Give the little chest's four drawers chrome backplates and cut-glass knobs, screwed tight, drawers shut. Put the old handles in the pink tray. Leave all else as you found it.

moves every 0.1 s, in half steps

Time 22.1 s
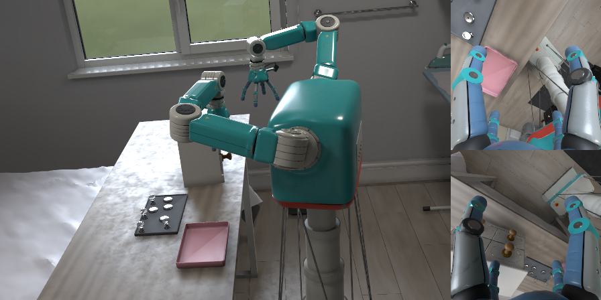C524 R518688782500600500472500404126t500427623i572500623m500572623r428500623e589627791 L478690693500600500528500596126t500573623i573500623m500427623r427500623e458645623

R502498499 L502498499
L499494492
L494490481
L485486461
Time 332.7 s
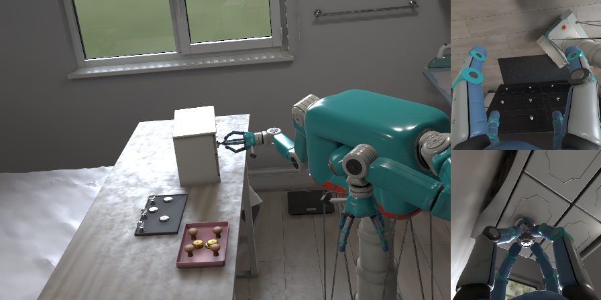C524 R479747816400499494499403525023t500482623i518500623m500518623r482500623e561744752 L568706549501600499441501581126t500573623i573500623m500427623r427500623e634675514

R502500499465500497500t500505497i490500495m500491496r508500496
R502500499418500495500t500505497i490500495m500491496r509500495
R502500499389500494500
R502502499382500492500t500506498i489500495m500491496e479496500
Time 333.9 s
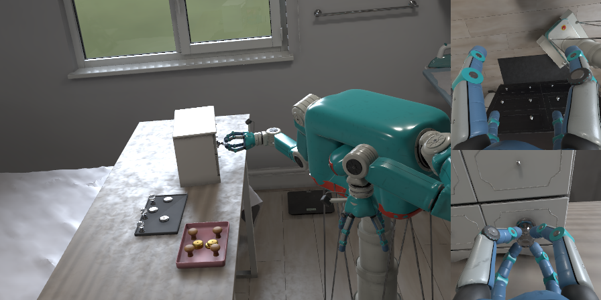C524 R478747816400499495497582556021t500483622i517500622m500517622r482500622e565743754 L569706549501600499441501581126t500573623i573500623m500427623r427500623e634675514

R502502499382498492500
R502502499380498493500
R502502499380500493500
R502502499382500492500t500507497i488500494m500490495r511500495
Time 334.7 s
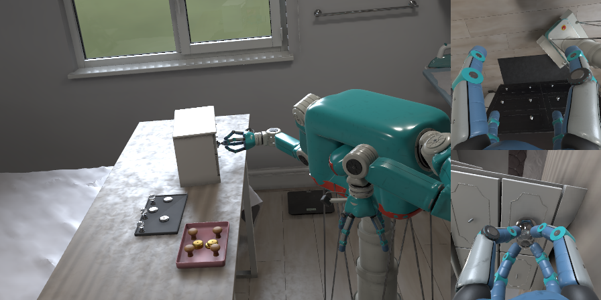C524 R479747816400500495503585447024t500481623i518500623m500518622r481500623e569742755 L569706549501600499441501581126t500573623i573500623m500427623r427500623e634675514

R506500500610500508500t500496500i504500500m500504500r497500500
R506500500618500508500r497500500
R504500501618500508500i504500500m500503500r497500500
R504500499619500510500t500498500i504500500m500503500r497500500
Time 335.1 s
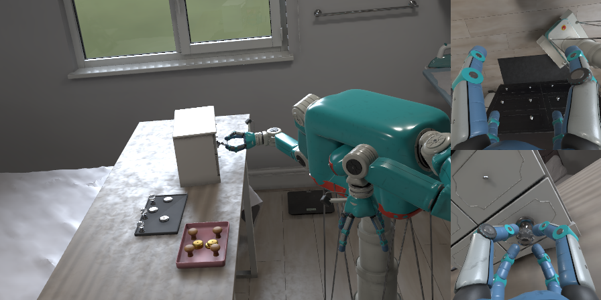C524 R479747816400500494498596529031t500477623i522500622m500522622r478500623e567742754 L569706549501600499441501581126t500573623i573500623m500427623r427500623e634675514

R504500499619502510500m500503501
R504500499618502508500t500498501i502500501
R502500499618500508500
R503500501618500508500
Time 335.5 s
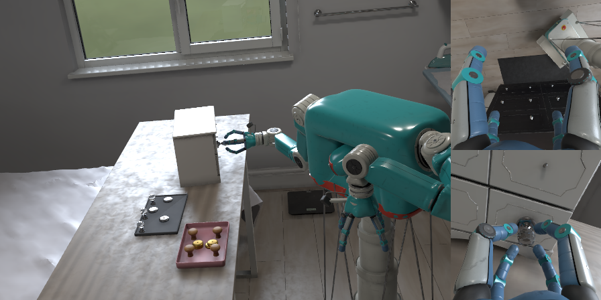C524 R479747816400500494495538592036t500475623i525500623m500524623r476500623e564743753 L569706549501600499441501581126t500573623i573500623m500427623r427500623e634675514

R503500501618502508500
R504500499619502510500
R504500499618500508500
R504502499620500507500t500503500i498500500m500499500
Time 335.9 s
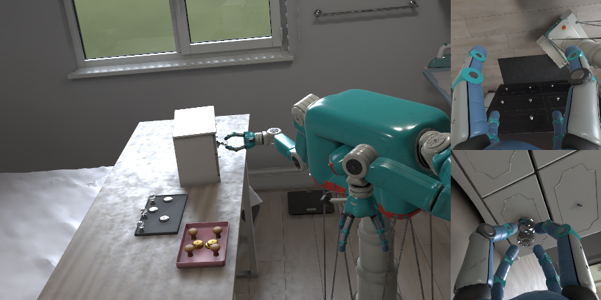C524 R479747816400500494495452588036t500475623i525500623m500525623r475500623e563744752 L569706549501600499441501581126t500573623i573500623m500427623r427500623e634675514

R504500501618500508500t500503499i496500499m500497499r503500500
R504500501616502508500t500502500i499500500m500499500r500500501
R502500499582502507500t500505500i495500500m500496500r504500500
R499502498535500503500i495500500r504500500
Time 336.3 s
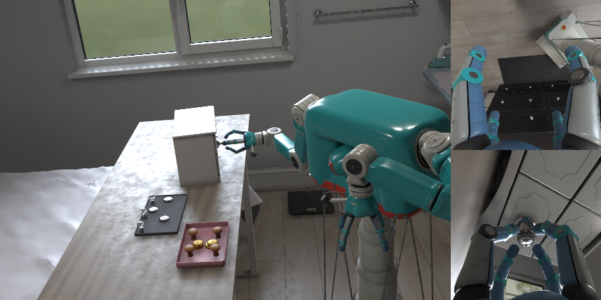C524 R479747816400499495499404528031t500478623i522500623m500523623r476500623e561744752 L569706549501600499441501581126t500573623i573500623m500427623r427500623e634675514

Rt500505500m500496500r505500500
Rt500503500i496500500m500495500r505500500
Rt500501500i499500500m500499500r501500500
Rt500504498i494500497m500495498r504500498
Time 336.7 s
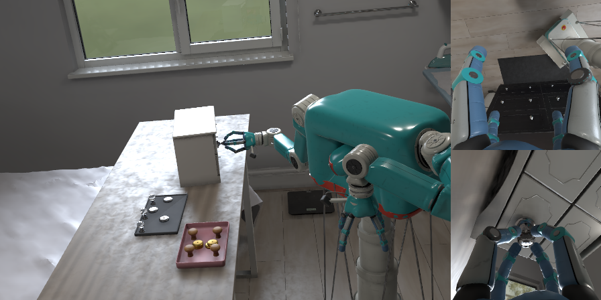C524 R479747816400499494499403525024t500482624i519500624m500519623r481500623e561744752 L569706549501600499441501581126t500573623i573500623m500427623r427500623e634675514

R504500501497500499500t500507496i489500495m500491496r508500496
R503500501463500497500t500508496i489500495m500491496r509500496
R503500501418500495500m500491496
R502500499391500493500r508500496
